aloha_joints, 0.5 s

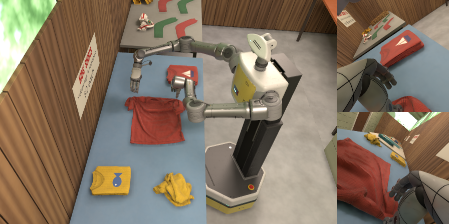R joints 36 65 -33 70 118 -65 -71, 649 -470 87, 9 19 -98, 43 88 21, 46, tips 14 20 134, 25 82 135, 6 81 135, -12 82 131. L joints 83 -5 -91 85 70 -39 13, 390 -359 84, 0 1 -100, 18 98 1, 44, tips 14 -21 134, 24 -81 135, 7 -81 135, -11 -82 131. Torso joints 743. Base. Camera 946 1076 1590, -22 -63 -74, -96 29 4
[1.448, -0.093, -1.589, 1.487, 1.222, -0.676, 0.222, 0.43, 0.014, -0.021, 0.134, 0.024, -0.081, 0.135, 0.007, -0.081, 0.135, -0.011, -0.082, 0.131, 0.631, 1.137, -0.581, 1.224, 2.067, -1.134, -1.247, 0.44, 0.014, 0.020, 0.134, 0.025, 0.082, 0.135, 0.006, 0.081, 0.135, -0.012, 0.082, 0.131, 0.743, 0.000, 0.000, 0.000]

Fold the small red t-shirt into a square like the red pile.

[1.475, -0.019, -1.555, 1.566, 1.213, -0.697, 0.270, 0.43, 0.014, -0.021, 0.134, 0.024, -0.081, 0.135, 0.007, -0.081, 0.135, -0.011, -0.081, 0.131, 0.612, 1.264, -0.658, 1.509, 1.937, -0.971, -0.928, 0.44, 0.013, 0.019, 0.134, 0.025, 0.082, 0.135, 0.006, 0.082, 0.135, -0.012, 0.082, 0.131, 0.743, 0.000, 0.000, 0.000]
